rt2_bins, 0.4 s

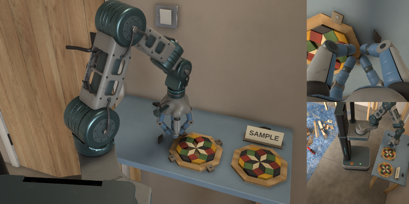R 455 -162 867, 0 0 -100, 99 14 0, 20, tips 0 -19 157, 20 0 157, 0 19 157, -19 0 157. Base. Camera -432 -164 1626, 81 7 -58, 8 -100 -1

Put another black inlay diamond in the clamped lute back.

0 137 158 128 127 128 187 223 128 128 128 128 128 128 128 128 128 128 128 128 128 128 128
